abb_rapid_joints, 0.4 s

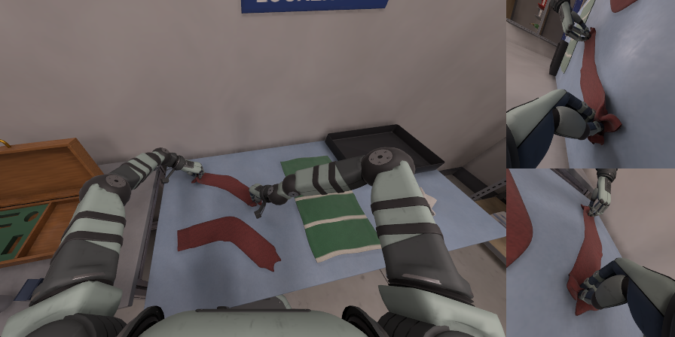R joints 98 18 47 101 17 26 -54, 498 -8 813, 4 4 -100, 79 61 5, 0, tips 12 31 104, 18 41 105, 3 41 105, -10 38 103. L joints 86 29 40 39 -4 -55 -115, 626 262 814, 20 -2 -98, -8 100 -4, 0, tips 12 -30 105, 17 -44 106, 4 -41 107, -10 -39 103. Torso joints 738. Base. Head 0 50. Camera 131 1 1467, 64 0 -77, 0 -100 0
T_ROB_R: MoveAbsJ [98.3,17.5,47.1,101.3,17.4,25.6,-54.2], vmax, fine, tool0;
T_ROB_R: g_MoveTo 0.0;
T_ROB_R: Set_thumb [12.1,30.8,104.5];
T_ROB_R: Set_index [17.5,41.2,105.2];
T_ROB_R: Set_middle [3.3,40.8,105.3];
T_ROB_R: Set_ring [-10.4,38.3,102.7];
T_ROB_L: MoveAbsJ [85.9,29.1,39.9,39.4,-3.7,-54.5,-115.4], vmax, fine, tool0;
T_ROB_L: g_MoveTo 0.2;
T_ROB_L: Set_thumb [12.1,-29.7,105.3];
T_ROB_L: Set_index [17.1,-43.5,105.9];
T_ROB_L: Set_middle [3.7,-41.5,106.9];
T_ROB_L: Set_ring [-10.5,-38.6,102.6];
Set_torso [737.8];
Set_base [0.0,0.0,0.0];
Set_head [0.0,50.0];

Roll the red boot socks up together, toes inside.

T_ROB_R: MoveAbsJ [100.5,18.0,47.8,103.8,19.4,25.6,-52.2], vmax, fine, tool0;
T_ROB_R: g_MoveTo 0.5;
T_ROB_R: Set_thumb [14.5,46.2,99.2];
T_ROB_R: Set_index [16.2,31.9,101.1];
T_ROB_R: Set_middle [3.8,34.8,102.4];
T_ROB_R: Set_ring [-10.4,38.1,102.6];
T_ROB_L: MoveAbsJ [89.9,31.1,38.1,45.2,-3.1,-52.7,-115.2], vmax, fine, tool0;
T_ROB_L: g_MoveTo 0.0;
T_ROB_L: Set_thumb [13.9,-47.6,98.8];
T_ROB_L: Set_index [16.5,-33.4,101.9];
T_ROB_L: Set_middle [4.1,-33.5,102.9];
T_ROB_L: Set_ring [-10.4,-38.9,102.4];
